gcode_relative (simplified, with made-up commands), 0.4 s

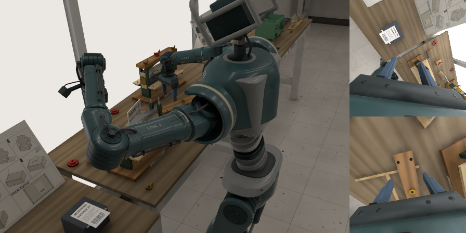R 566 -410 96, 1 -1 -100, 93 -38 1, 78. L 395 318 394, 24 0 -97, 75 -64 19, 58. Base. Camera -362 1021 986, 46 -73 -51, -86 -51 -5

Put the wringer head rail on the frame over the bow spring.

T1 G91 G1 X-24.1 Y-57.7 Z-23.8 A-0.4 B0.4 C0.0 S77.6
